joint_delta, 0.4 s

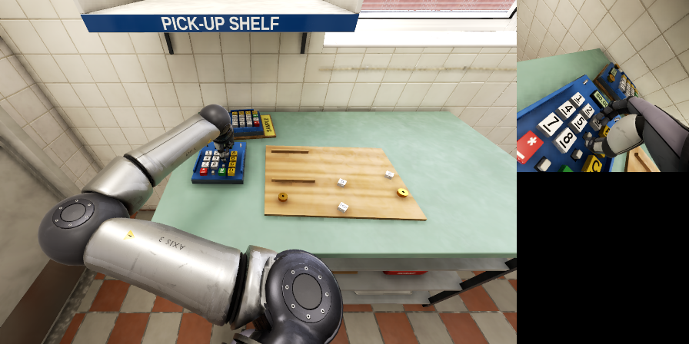R joints 104 -15 -91 112 97 -58 -36, 376 -490 50, 1 0 -100, 38 -93 0, 30, tips 12 18 105, 20 60 105, 6 60 104, -9 34 55. Torso joints 582. Base. Head -67 45. Camera 79 -72 459, 28 -66 -70, -92 -39 0

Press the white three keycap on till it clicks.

R518514508498500479443503t500501500i500501501m500503502r500500500 T499 B500500500
